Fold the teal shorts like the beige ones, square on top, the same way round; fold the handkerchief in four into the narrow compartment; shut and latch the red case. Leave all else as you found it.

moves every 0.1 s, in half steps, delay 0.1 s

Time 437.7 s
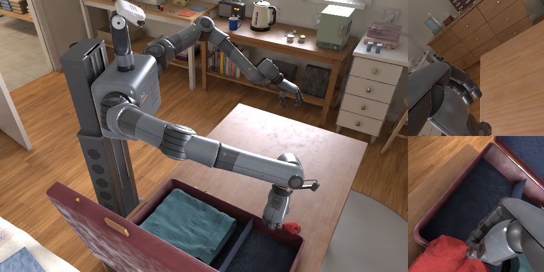C538 R558733425515596523447528420000t516538625i524551625m506550626r487547621e479655438 L600728597513599497404514523040t517482624i526425624m506425624r485425621e496648640

R481524472
R483528472
R483532474
R483534474e493508493
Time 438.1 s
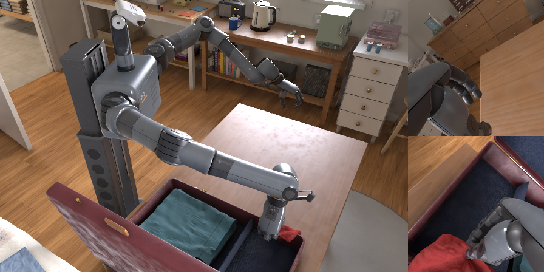C538 R553739418515596523447528420000t516538625i524551625m506550626r487547621e475657434 L600728597513599497404514523040t517482624i526425624m506425624r485425621e496648640

R483534474
R483532474
R483532474
R483530474
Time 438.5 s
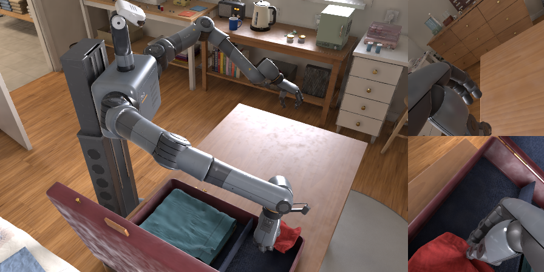C538 R550746413515596523447528419000t516538625i524551625m506550626r487547621e474659433 L600728597513599497404514523040t517482624i526425624m506425624r485425621e496648640

R481526472
R480518469
R478514467
R477512465
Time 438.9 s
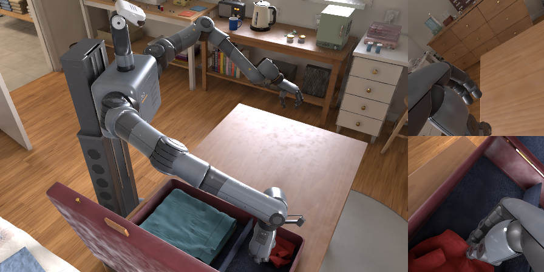C538 R545752405515596523447528420000t516538625i524551625m506550626r487547621e471662430 L600728597513599497404514523040t517482624i526425624m506425624r485425621e496648640

R477510463
R477508463
R477506465
R477504465
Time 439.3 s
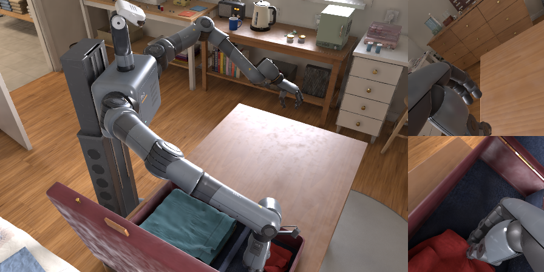C538 R540754398515596523448528419000t516538625i524551625m506550626r487547621e468663427 L600728597513599497404514523040t517482624i526425624m506425624r485425621e496648640

R481502472
R487500481
R492500488
hold
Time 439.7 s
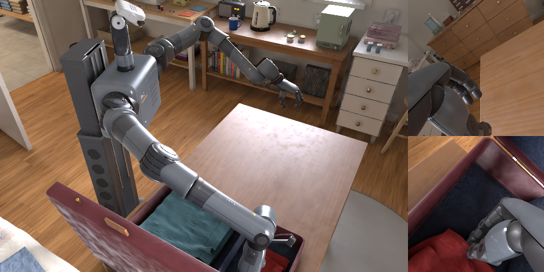C538 R537754392515596523447528420000t516538625i524551625m506550626r487547621e466663426 L600728597513599497404514523040t517482624i526425624m506425624r485425621e496648640

hold
hold
R503488505
R505476507
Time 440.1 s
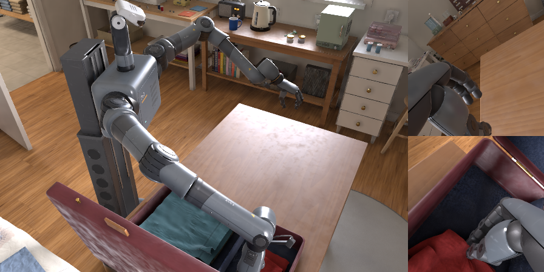C538 R537754392515596523447528419000t516538625i524551625m506550626r487547621e465662425 L600728597513599497404514523040t517482624i526425624m506425624r485425621e496648640

R508464512
R509456516
R512454521
R514456521502500498500
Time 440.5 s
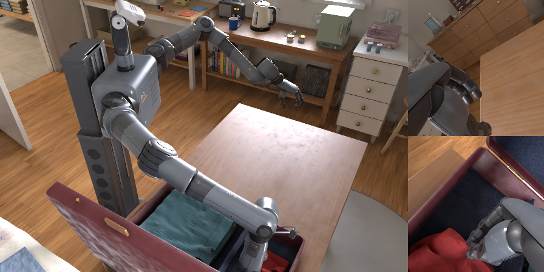C538 R539745395515596523447528420000t516538625i524551625m506550626r487547621e465657425 L600728597513599497404514523040t517482624i526425624m506425624r485425621e496648640

R515458526
R519460528504500499500
R520464531505500497500
R520466531
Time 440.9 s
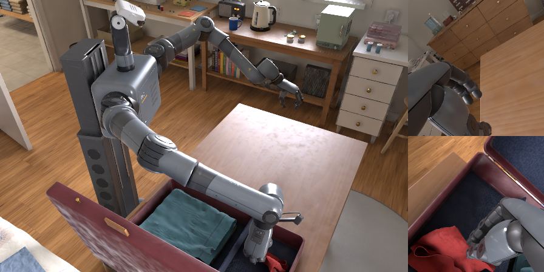C538 R543736401517595526448531420000t516538625i524551625m506550626r487547621e465653426 L600728597513599497404514523040t517482624i526425624m506425624r485425621e496648640

R520466533504500499500
R521470535505500497500
R517478528505500497500
R512484521
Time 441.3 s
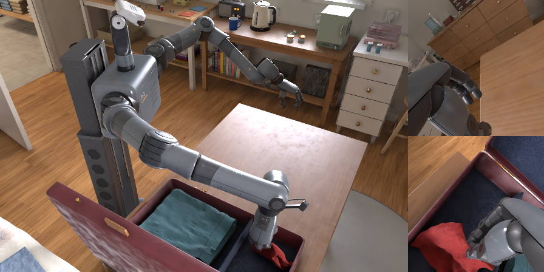C538 R547730408519594528448534421000t516538625i524551625m506550626r487547621e466651427 L600728597513599497404514523040t517482624i526425624m506425624r485425621e496648640

R508492512
hold
hold
hold
hold
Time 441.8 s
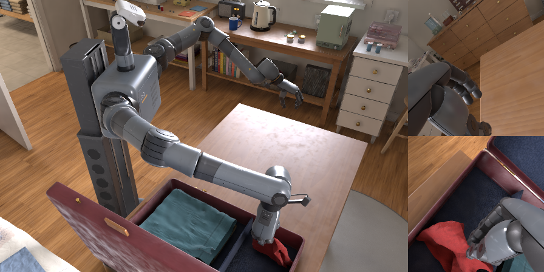C538 R548729410519594529449534421000t516538625i524551625m506550626r487547621e467651428 L600728597513599497404514523040t517482624i526425624m506425624r485425621e496648640

hold
R495504495
R491512492
R486518487
R485522483
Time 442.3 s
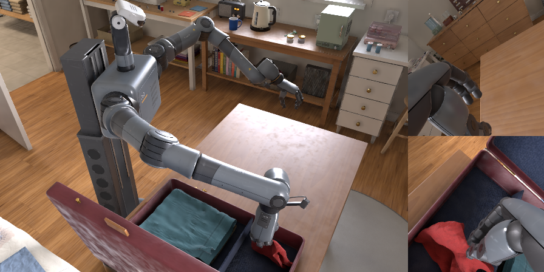C538 R547732408518594529448534421000t516538625i524551625m506550626r487547621e466652427 L600728597513599497404514523040t517482624i526425624m506425624r485425621e496648640

R484522478
R484522476
R484522476498500502500e496504497
R484520476e496502497
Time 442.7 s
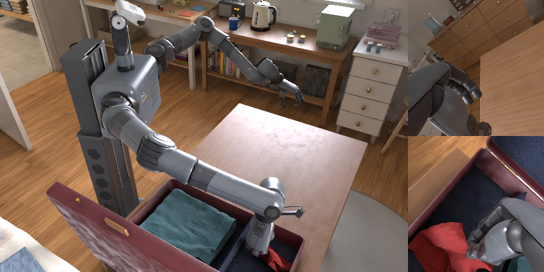C538 R543737403518594528448533421000t516538625i524551625m506550626r487547621e464653425 L600728597513599497404514523040t517482624i526425624m506425624r485425621e496649640

R484520476
R484520476498500500500
R484520476
R484520476
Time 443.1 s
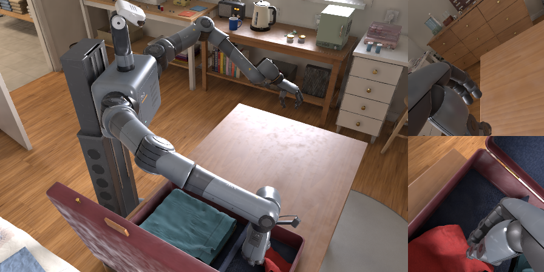C538 R540740399518595527449532421000t516538625i524551625m506550626r487547621e463654424 L600728597513599497404514523040t517482624i526425624m506425624r485425621e496648640

R484520476498502502500
R484522476
R484522476
R484520476
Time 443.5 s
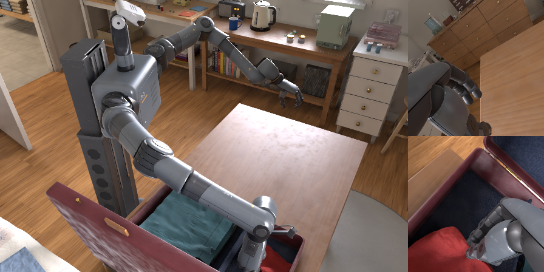C538 R536746393517595526448531421000t516538625i524551625m506550626r487547621e462657423 L600728597513599497404514523040t517482624i526425624m506425624r485425621e496648640

R484520476498500500500
R484520476498500502500
R484522476
R484522476498500502500
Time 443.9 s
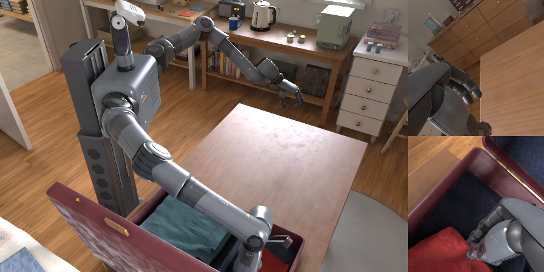C538 R533751388516595525447530420000t516538625i524551625m506550626r487547621e461660422 L600728597513599497404514523040t517482624i526425624m506425624r485425621e496648640

R485518474
R483516474498500502500
R486512479
R491508486498500502500
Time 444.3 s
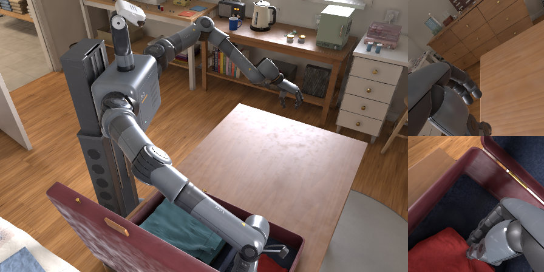C538 R529754382515596524447528420000t516538625i524551625m506550626r487547621e460662422 L600728597513599497404514523040t517482624i526425624m506425624r485425621e496648640

R495502493
R498500498
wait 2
Rm500492496
Rt502515494i500497498m500499497r499506501
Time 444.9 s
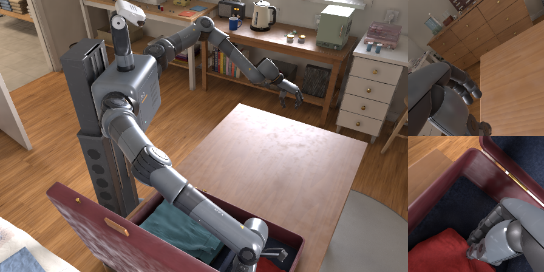C538 R529755381515596523447527420000t516538625i524551625m506550626r487547621e460663422 L600728597513599497404514523040t517482624i526425624m506425624r485425621e496648640

Rt501497498i501511500m500513499r499515501
Rt501483499i502519500m500518500r498525502
Rt501479500i502520500m500521500r499516499
Rt500485500m500512499
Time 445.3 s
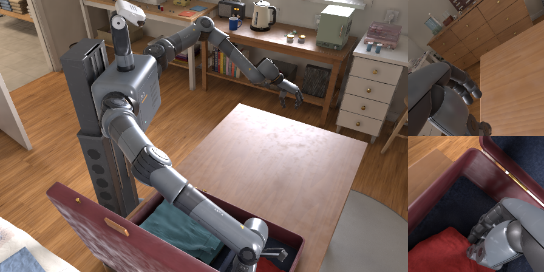C538 R529755381515596523447527420018t517530624i525565625m506565625r486567623e460663422 L600728597513599497404514523040t517482624i526425624m506425624r485425621e496648640

Ri501505499m500505499r500504498
Rt500499500
Rr500503500
hold
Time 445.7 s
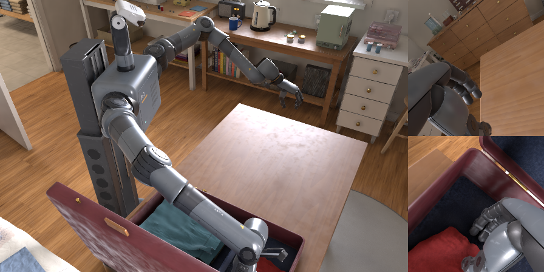C538 R529755381515596523447527420036t516520624i526573624m506573624r485573621e460663422 L600728597513599497404514523040t517482624i526425624m506425624r485425621e496648640

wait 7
R500496500498500500500
R498492500498500502500
R498494500498500502500
hold
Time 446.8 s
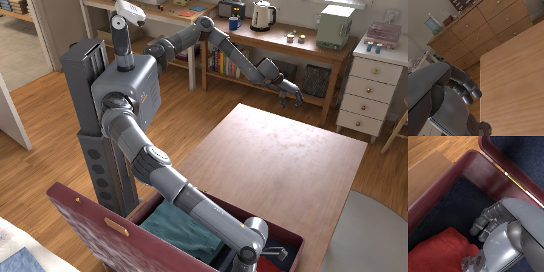C538 R529754381514597522447526419036t517520624i526573624m506573624r485573621e460662422 L600728597513599497404514523040t517482624i526425624m506425624r485425621e496648640

hold
R500484500
R500466500
R500448500498500502500
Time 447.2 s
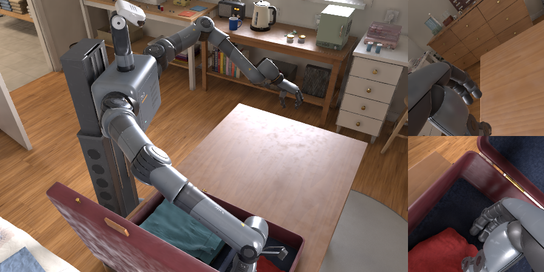C538 R529751381514597521447526419036t517520624i526573624m506573624r485573621e459660421 L600728597513599497404514523040t517482624i526425624m506425624r485425621e496648640

R499438504
R503438507
R505446515
R512452533500498502500
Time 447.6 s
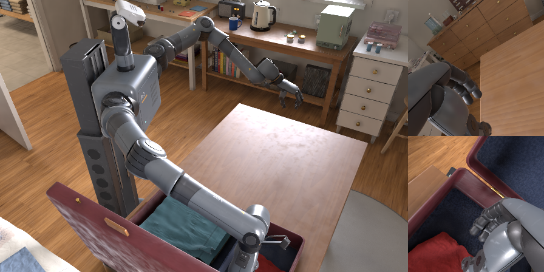C538 R529739382514597520446525419036t517520624i526573624m506573624r485573621e457653421 L600728597513599497404514523040t517482624i526425624m506425624r485425621e496648640

R517454548
R520460561e504470509
R519466565e506474509
R516474562e506478509
